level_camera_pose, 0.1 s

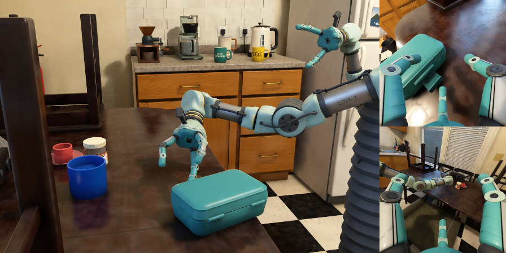R 437 105 1287, -77 7 -63, -58 34 74, 142, tips 0 -82 147, 71 41 147, -71 41 147. L -17 384 851, -15 50 -85, -97 -23 4, 96, tips 0 56 147, 48 -28 147, -48 -28 147. Camera 464, 0 30 95, 100 0 0
R609526572423507437442534574142t500500500i500500500m500500500 L496596463485550415403477504096t500500500i500500500m500500500

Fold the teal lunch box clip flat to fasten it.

R609526572423507436442534574142 L496598463485550415403476504096t500499500i499499500
